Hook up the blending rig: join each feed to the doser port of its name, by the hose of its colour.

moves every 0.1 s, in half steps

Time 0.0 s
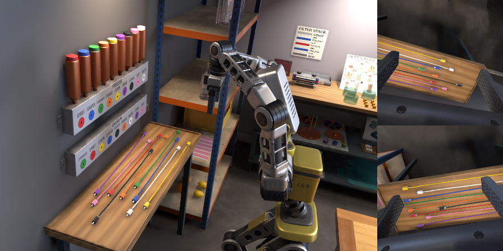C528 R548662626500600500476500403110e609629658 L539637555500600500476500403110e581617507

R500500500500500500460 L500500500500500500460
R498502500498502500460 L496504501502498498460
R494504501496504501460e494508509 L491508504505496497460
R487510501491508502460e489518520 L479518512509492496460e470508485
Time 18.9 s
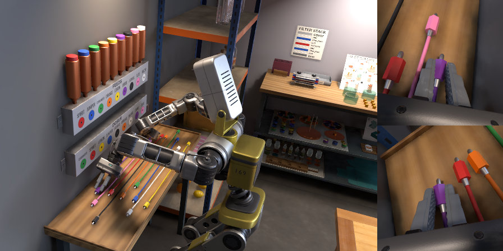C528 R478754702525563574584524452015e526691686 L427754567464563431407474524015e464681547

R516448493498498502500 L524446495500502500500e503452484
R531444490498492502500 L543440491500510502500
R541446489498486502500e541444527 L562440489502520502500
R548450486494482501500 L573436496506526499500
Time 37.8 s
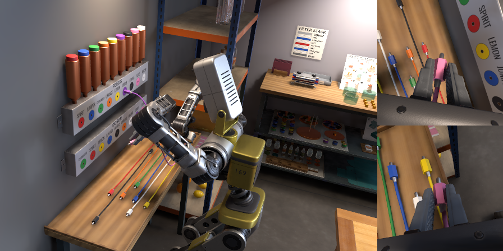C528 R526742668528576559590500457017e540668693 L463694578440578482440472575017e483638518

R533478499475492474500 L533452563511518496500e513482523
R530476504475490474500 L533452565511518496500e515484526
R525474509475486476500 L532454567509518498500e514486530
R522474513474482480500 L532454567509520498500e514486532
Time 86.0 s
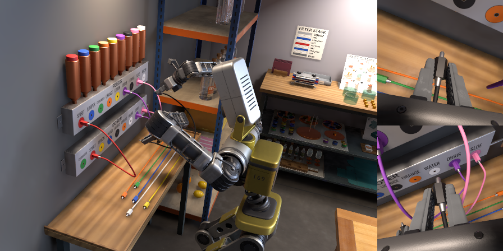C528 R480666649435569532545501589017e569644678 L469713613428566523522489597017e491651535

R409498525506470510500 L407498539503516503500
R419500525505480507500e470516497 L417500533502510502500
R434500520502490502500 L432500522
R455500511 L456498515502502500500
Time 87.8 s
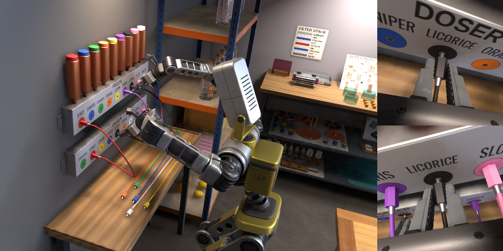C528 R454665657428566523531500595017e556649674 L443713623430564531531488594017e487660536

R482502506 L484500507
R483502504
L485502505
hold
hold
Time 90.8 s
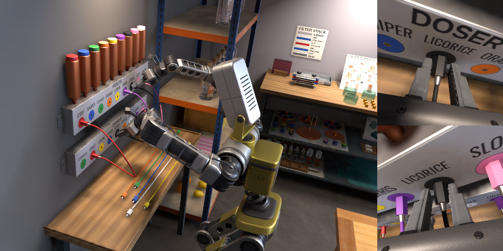C528 R452665658422562504529530591024e559655680 L441713624430564531531488594024e487660537

R525482497500502500500 L510478494
R542476495500504500500 L519466490500498502500
R563476491503508497500 L532460486498496502500
R585484486504516493500e548472506 L549464482493496503500
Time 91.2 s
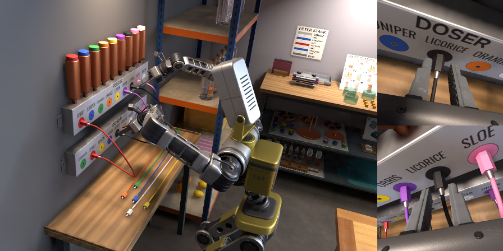C528 R461661657422562507532530590024e564653682 L445707622429564530530489595024e488656535

R596496482506524491500e549468501 L563462475493494503500
R598504483506530489500e544470497 L578458470495494503500e527452488
R594512490507530487500e536474496 L583452465496494501500e532448485
R589516495507530487500 L583446465496496501500
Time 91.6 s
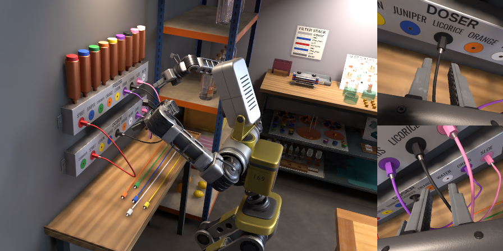C528 R481661653430567525551523583024e574646682 L461697615427563525527493596024e494646532

R586522500507530485500 L580440464496494501500
R583528504507530485500 L579436466496492501500
R583536506505532485500 L577442468498492500500
R582542508505534485500e516484491 L574456469498492500500e537462490
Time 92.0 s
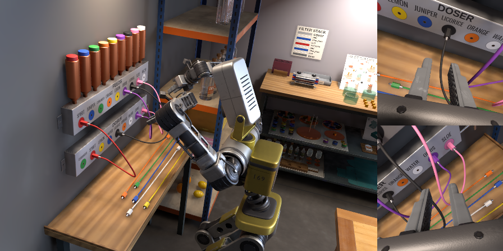C528 R500667654444571543570513570024e579643681 L478684608425563520522495597024e501637528

R580546507506534483500 L567472468500488500500e536466496
R578550509504534482500 L562488471500488500500e530474503
R571554512504534482500 L553502473500488498500e525482506
R566556515504534482500 L545510471500486498500
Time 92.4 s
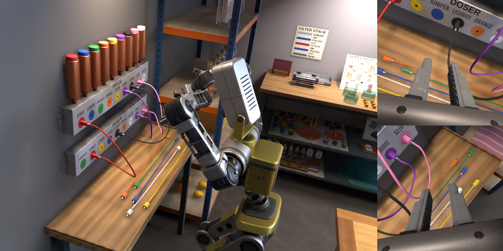C528 R517677656466575557586502550024e581641680 L492681601424563514514495599024e508631528

R564560514502534482500e505488489 L539518470500484500500
R560562515501536484500e505486489 L535524471500484500500
R558564517501536484500e493498496 L529532470502482500500
R553570518500534484500e484510507 L523538468502482500500
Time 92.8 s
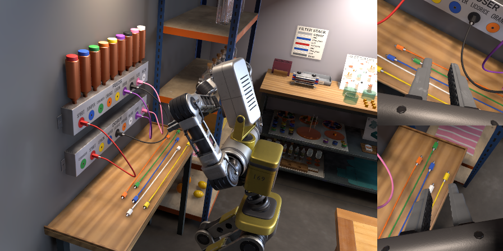C528 R530691659491577564596490526024e581640679 L500686594422563505502494600024e512629531

R549574521499534485500e481516510 L517544469500480500500
R546576522499536485500 L516548467500480500500
R541580526499536487500 L512554464500478500500
R536584531500536492500 L507562461500476500500
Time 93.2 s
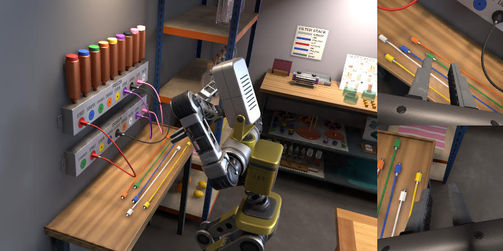C528 R540707664516577562598480500024e577645682 L503696587422562494487494599024e513629536

R531588537501534496500 L501568459500472500500
R525592542502530500500 L495574458500470500500
R516590549507526508500 L489576457498468502500
R504586554511520517500 L485578458498464502500e488530546
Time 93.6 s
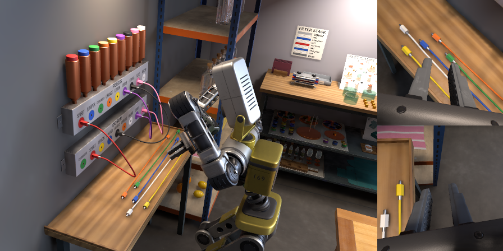C528 R546727673530575559595480477024e575656688 L502712578425561476465494594024e510633545

R491578558515512524500 L478578460500462502500
R479564559518506529500e509552524 L473572463500464500500
R465550558520502531500e511560525 L467566466498464500500
R453538553520500531500e509558523 L461560473498462500500
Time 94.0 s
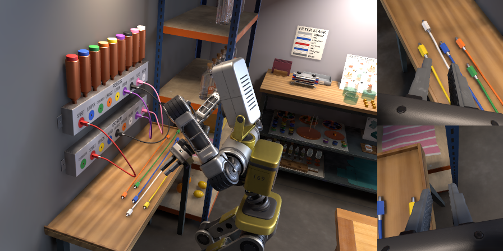C528 R542742686519572566595503469024e576667693 L496728570434560456441494580024e505642553

R444526549520498531500e497546512 L456552478500462498500
R437518545518498529500e490538506 L453546481501464496500
R432514540516496528500e487532503 L448542484501464496500
R426510537516496528500e480524500 L443538489501462496500
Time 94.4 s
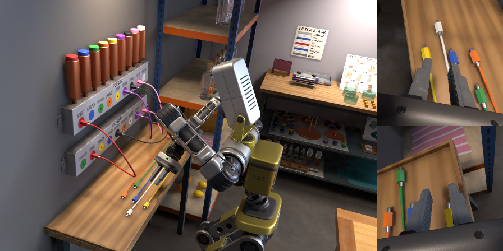C528 R529747696504565576592527472024e575676695 L486738566450562439421496561024e498651553

R421506534515496526500e472526496 L438534494501462496500e462550488
R419506531511496523500 L433530496501464496500e457560480
R417508525508496520500 L428524501501466496500
R413506512506498518500 L420520509501468496500
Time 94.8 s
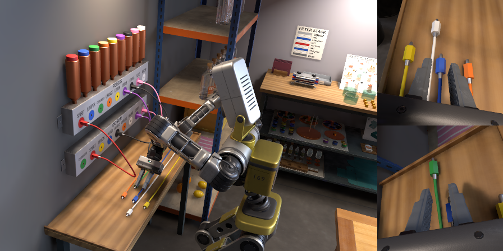C528 R511748703492557581587545477024e567680693 L471745565471563428407499536024e490663550

R424506491504500511500 L423516516503476497500
R444506467501500506500 L437512515502488498500e487548505
R464504457 L459508511e489538502
R481502467 L476506509
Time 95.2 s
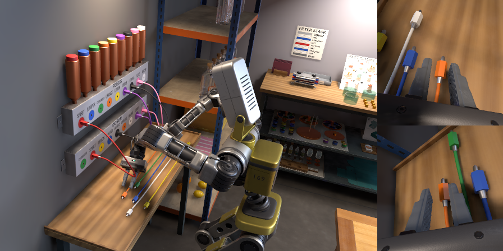C528 R499749698489555582584550478024e556682688 L458748567482564426403500524024e487673551

R490502481 L486502507
hold
hold
L500500500
